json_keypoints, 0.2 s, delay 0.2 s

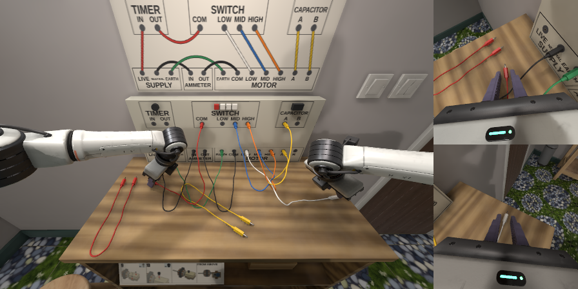R 477 -395 919, 23 -60 -76, -93 -36 0, 27. L 537 252 884, 18 50 -85, 94 -34 0, 27. Base. Head 1 35. Camera 158 1 1324, 82 1 -57, 2 -100 0
{"right": {"points": [448.5, -322.7, 1010.2, 498.5, -386.6, 918.8, 454.7, -403.8, 918.9]}, "left": {"points": [515.4, 192.8, 985.9, 559.2, 244.4, 884.0, 514.8, 260.5, 884.1]}, "base": [0.0, 0.0, 0.000], "head": [0.016, 0.610]}

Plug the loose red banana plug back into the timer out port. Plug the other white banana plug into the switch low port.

{"right": {"points": [468.4, -334.2, 972.8, 506.5, -405.3, 880.9, 460.4, -414.6, 880.9]}, "left": {"points": [517.4, 195.0, 977.4, 561.3, 246.5, 875.5, 517.0, 262.6, 875.5]}}
